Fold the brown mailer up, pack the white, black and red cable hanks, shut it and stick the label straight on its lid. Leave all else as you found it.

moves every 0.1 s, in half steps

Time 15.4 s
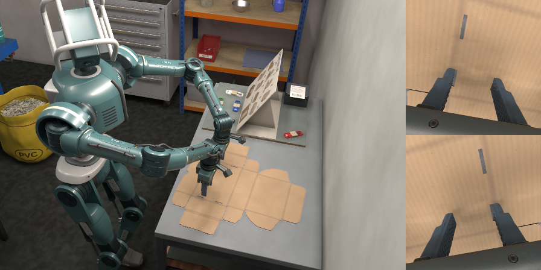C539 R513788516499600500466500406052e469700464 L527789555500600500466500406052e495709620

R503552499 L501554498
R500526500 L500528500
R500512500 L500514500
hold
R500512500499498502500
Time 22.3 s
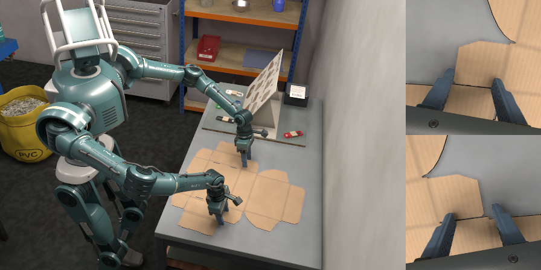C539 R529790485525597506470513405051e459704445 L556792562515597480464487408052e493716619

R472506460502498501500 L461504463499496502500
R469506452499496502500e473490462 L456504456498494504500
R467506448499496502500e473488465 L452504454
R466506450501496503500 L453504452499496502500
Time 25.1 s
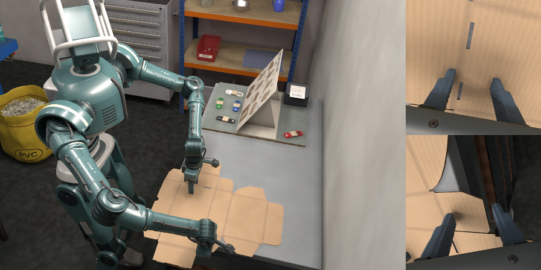C539 R515792455509592539478540411052e441709427 L499793523500600500475500403050e495718596

R507476529 L501522498499500502497
R507464517503500499497
R507456524503500499500
R510452533503500499496
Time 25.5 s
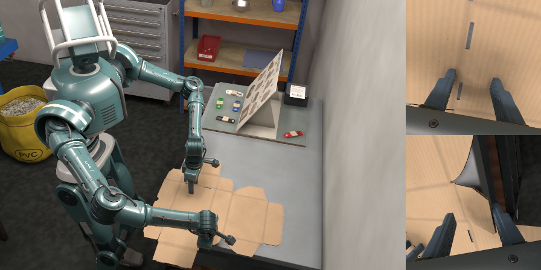C539 R515785458510591540478542412051e441707426 L499793523500600500475500403049e494718596

R513452543e511470501
R519458558500500500491 L500522500500500500500
R520478568
R520502568502500501489
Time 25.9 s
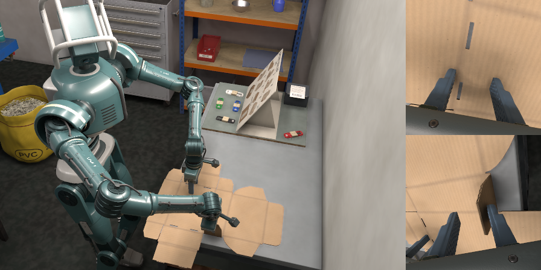C539 R518777471510591540478542412035e444702428 L499793523500600500475500403049e494718596

R517528557
R513546543500500500491
R508550527
R507542517
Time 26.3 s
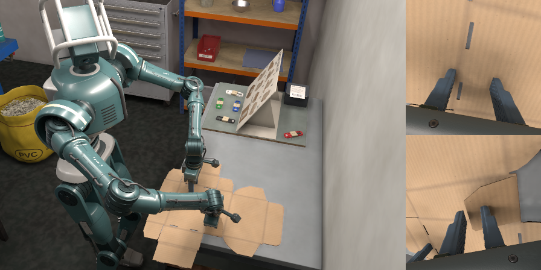C539 R521784480510591541478542412021e449707433 L499793523500600500475500403049e494718596

R505534507e511510513
R503522504e505506507
R504492502494500503500e509486505
R503464504486500506503e513462505
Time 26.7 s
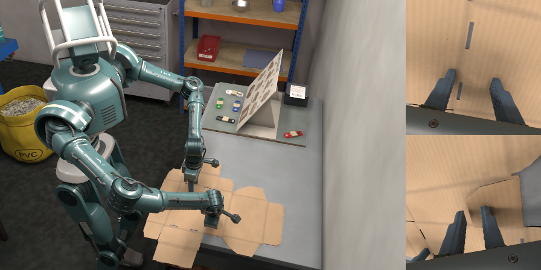C539 R521786481509592538477539411023e451707435 L499793523500600500475500403049e495719596

R507434513477500506500
R500424516472500505514
R461456501478500506500
R419494481488500505513
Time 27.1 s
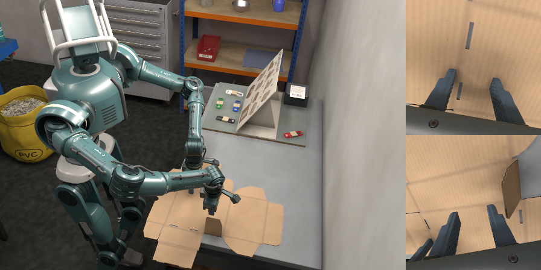C539 R516775483506597522476523406043e454695436 L499793523500600500475500403049e495719596

R395520466e437482436
R392524464503500499500e425486432
R395524464508500498500
R397526463513500498500
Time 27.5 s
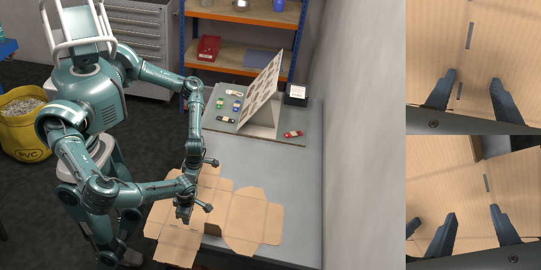C539 R493779475507597525476526406046e438693422 L499793523500600500475500403049e495719596

R398526461514500499500
R398526461513500498504
R400526462513500498500
R407530466512500499500e403506473
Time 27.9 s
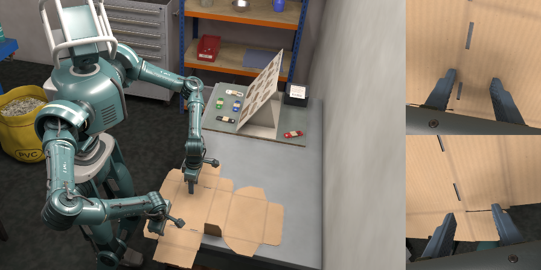C539 R474784468509594533477534409050e416696412 L499793523500600500475500403049e495719596

R438542476509500500500
R472550489
R496534512507500499500
R507506529510500499500
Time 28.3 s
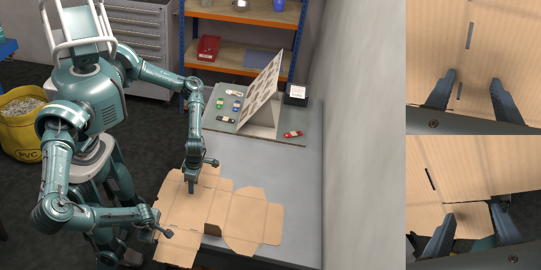C539 R466792467510592539477540411051e409698411 L499793523500600500475500403049e495719596

R510480528508500498500
R510460524
R511450531
R511452533502500501496
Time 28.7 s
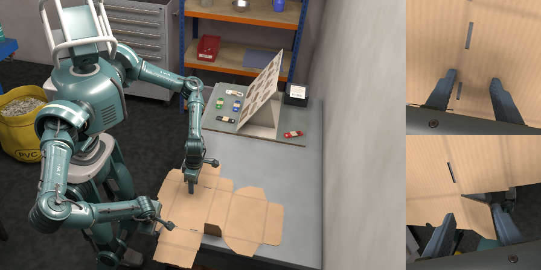C539 R467784471511591540478542412050e408697410 L499793523500600500475500403048e494719596

R515454544
R517458557502500501489e537484507
R520476568e558490515
R520500568500500500489e566500520
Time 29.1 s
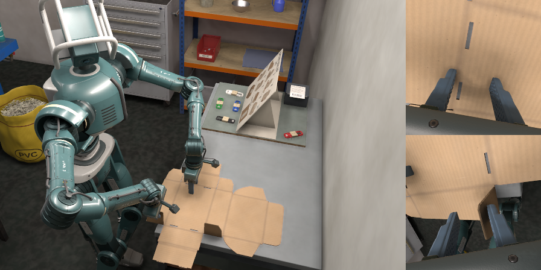C539 R470777484510591541478542412035e416695412 L499793523500600500475500403048e495719596

R517528557e565514523
R513546543500500500491e554524522
R510548528e541526520
R507542517e528522515
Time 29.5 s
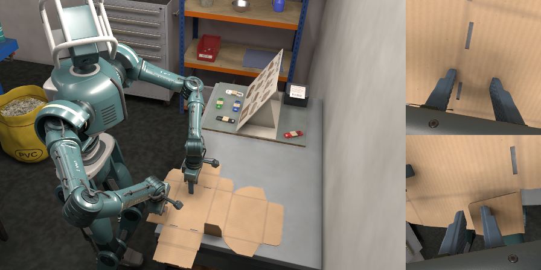C539 R472786492510591540478542412022e427698417 L499793523500600500475500403048e495719596

R504532509e514516508
R503520504e509508505
R502490501495500502500e508488502
R503464504486500504503
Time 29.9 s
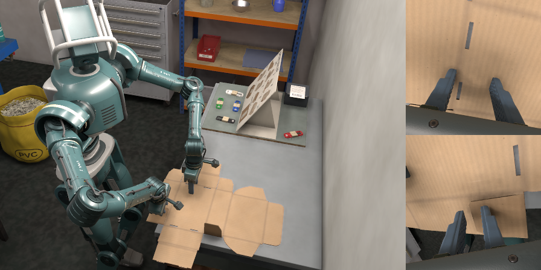C539 R472786493510592538477539411022e430699418 L499793523500600500475500403048e495719596

R507434513477500506500
R515424515470500509507
R548452494467500510500
R584492470468500508508e568472550
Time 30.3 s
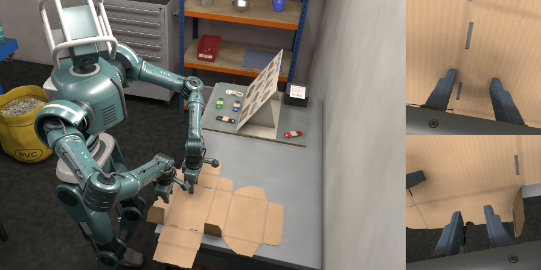C539 R479775494505598517476518405034e440691423 L499793523500600500475500403048e495719596

R604524463471500507500
R602538471476500507540 L504518502
R583548481484500505540 L516492504
R562550486489500503540 L535466510497500501505
